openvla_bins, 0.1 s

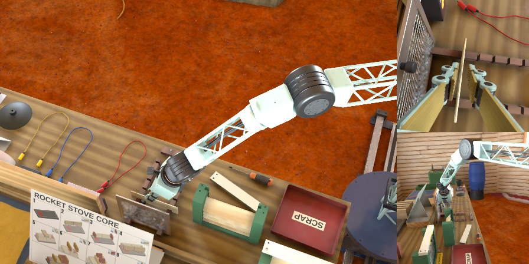R -178 238 1896, -38 37 85, 37 -78 51, 20. Base. Camera 1822, 0 -55 -84

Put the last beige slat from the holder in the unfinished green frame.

128 133 135 128 128 128 29 128 128 128
